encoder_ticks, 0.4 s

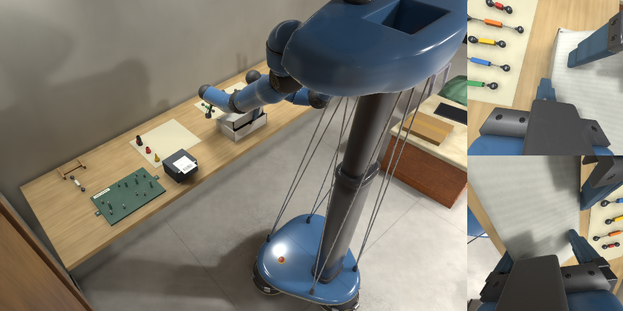R joints -22 17 83 -4 -91 -68, 550 -40 964, 19 0 -98, 98 -1 19, 94. L joints -7 41 35 38 -74 -92, 640 16 948, 1 -59 -81, -100 -2 0, 0. Torso joints 830. Base. Camera -516 913 2049, 56 -44 -70, -65 -76 -4
1793,2247,2997,2000,1014,1278,94,1969,2510,2447,2475,1207,998,0,830,0,0,2048

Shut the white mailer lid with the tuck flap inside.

1790,2237,2997,1996,1027,1282,94,1969,2511,2444,2475,1205,999,0,830,0,0,2048
